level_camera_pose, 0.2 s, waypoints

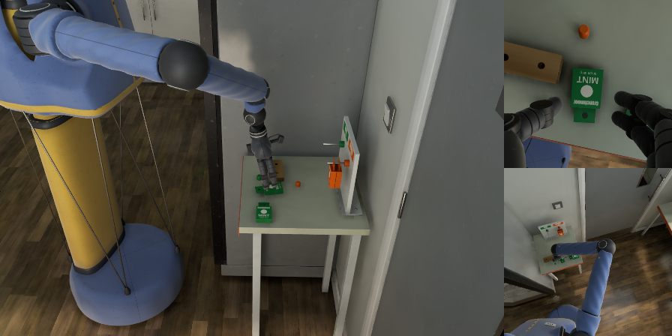R 60 1006 1357, 18 98 0, 17 -4 -98, 70, tips 0 -47 177, 15 46 178, -15 45 178. Base. Camera 1073, 0 58 81, 100 0 0
R515751589518598500517496402070t500500500i500500500m500500500 B500500500

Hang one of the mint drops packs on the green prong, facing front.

R517756590501600499517499401070
